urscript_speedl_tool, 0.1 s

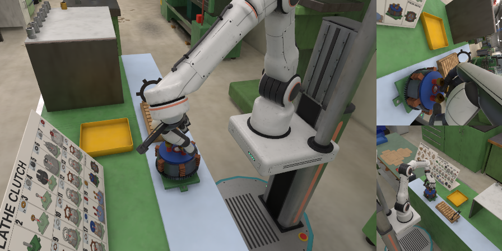R 8 539 626, 51 85 16, -56 18 81, 19, tips 24 38 155, 24 95 157, 8 62 105, -14 57 94, -31 55 84. Base. Camera 1498, 2 59 81, 100 -4 0

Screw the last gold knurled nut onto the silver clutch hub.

speedl(in_tool([0.000, 0.000, 0.000, 0.00, 0.00, 0.00]), a=5)
rq_move(235)
set_thumb([0.000, 0.015, 0.000])
set_index([0.000, -0.015, 0.000])
set_middle([0.000, 0.000, 0.000])
set_ring([0.000, 0.000, 0.000])
set_little([0.000, 0.000, 0.000])
set_base([0.000, 0.000, 0.00])
